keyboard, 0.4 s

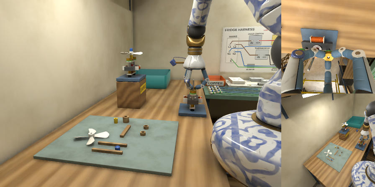R 227 196 878, -1 100 0, 64 0 77, 19, tips 0 -16 132, 16 9 132, -16 9 132. Base. Camera 290, 0 24 97, 100 1 0

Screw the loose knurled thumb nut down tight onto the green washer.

> e22 x15 thumb 0 -1 1 index 0 2 1 middle -2 0 2
